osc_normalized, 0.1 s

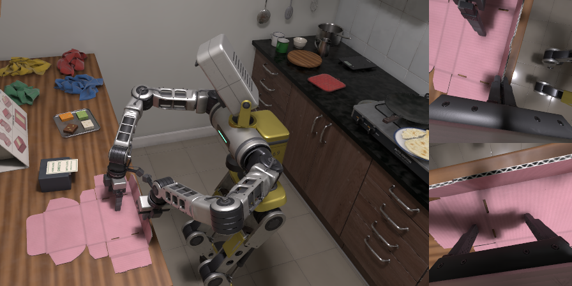R 507 -75 16, 14 1 -99, -5 100 0, 101. L 420 87 57, 21 -33 -92, -98 -4 -21, 4. Base. Camera 636 1042 1141, -34 -72 -60, -93 37 8

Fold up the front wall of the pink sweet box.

[0.000, 0.000, 0.000, 0.000, 0.000, 0.000, -0.84, 0.000, 0.000, 0.000, 0.000, 0.000, 0.000, 1.00, 0.000, 0.000, 0.000]
